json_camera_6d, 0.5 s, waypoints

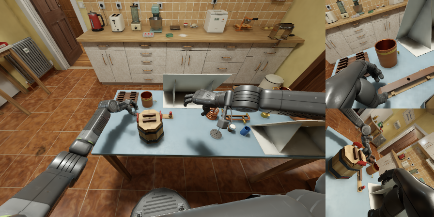R 149 0 562, -5 38 92, -82 -54 17, 73, tips 15 2 124, 24 91 125, 7 91 125, -10 40 66, -22 39 59. L -186 19 816, 41 58 70, -2 78 -63, 33, tips 15 -23 124, 24 -71 125, 7 -71 126, -10 -40 66, -22 -39 60. Base. Head -8 48. Camera 670, 0 -67 -74
{"right": {"position": [0.149, 0.000, 0.562], "rotation": [-0.564, 0.751, -0.342, -0.824, -0.540, 0.173], "gripper": 0.073, "thumb": [0.015, 0.002, 0.124], "index": [0.024, 0.091, 0.125], "middle": [0.007, 0.091, 0.125], "ring": [-0.010, 0.040, 0.066], "little": [-0.022, 0.039, 0.059]}, "left": {"position": [-0.186, 0.019, 0.816], "rotation": [0.914, -0.237, -0.329, -0.025, 0.777, -0.629], "gripper": 0.033, "thumb": [0.015, -0.023, 0.124], "index": [0.024, -0.071, 0.125], "middle": [0.007, -0.071, 0.126], "ring": [-0.010, -0.040, 0.066], "little": [-0.022, -0.039, 0.060]}, "base": [0.000, 0.000, 0.000], "head": [-0.145, 0.835]}

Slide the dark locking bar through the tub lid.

{"right": {"position": [0.149, 0.000, 0.562], "rotation": [-0.564, 0.752, -0.341, -0.824, -0.540, 0.173], "gripper": 0.073, "thumb": [0.015, 0.002, 0.124], "index": [0.024, 0.091, 0.125], "middle": [0.007, 0.090, 0.125], "ring": [-0.010, 0.040, 0.066], "little": [-0.021, 0.039, 0.058]}, "left": {"position": [-0.187, 0.036, 0.836], "rotation": [0.911, -0.247, -0.329, -0.016, 0.777, -0.629], "gripper": 0.020, "thumb": [0.015, -0.030, 0.124], "index": [0.024, -0.065, 0.125], "middle": [0.006, -0.062, 0.126], "ring": [-0.010, -0.040, 0.066], "little": [-0.021, -0.039, 0.059]}, "base": [0.000, 0.000, 0.000], "head": [-0.147, 0.834]}
